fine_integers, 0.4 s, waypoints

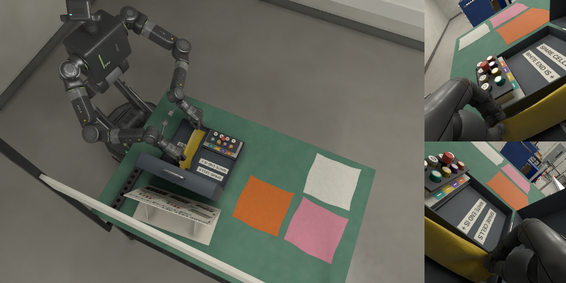R 655 -182 897, 13 2 -99, 96 23 14, 0, tips 12 47 124, 22 46 124, 6 60 125, -10 43 56, -22 42 51. L 616 15 897, 17 -12 -98, -97 -20 -15, 0, tips 16 -40 122, 23 -55 125, 6 -54 124, -10 -43 56, -22 -42 51. Base. Camera 1241 -671 2564, -27 36 -90, 81 58 -1
65531,-18193,89702,18918,23875,1538,0,1189,4676,12406,2218,4562,12401,615,5966,12547,-994,4313,5583,-2186,4192,5092,61636,1463,89652,-24048,19721,-3339,0,1589,-3957,12228,2310,-5461,12490,554,-5403,12405,-1047,-4311,5559,-2199,-4185,5082,0,0,0

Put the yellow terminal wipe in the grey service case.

62711,-18723,86973,18891,23853,1712,0,1778,7164,11221,1944,3494,11831,565,4535,11872,-1031,4269,5582,-2150,4192,5088,58704,944,86967,-23948,19655,-3350,0,1657,-4480,12046,2235,-5033,12344,543,-5133,12277,-1069,-4346,5531,-2156,-4181,5083,0,-2,-1
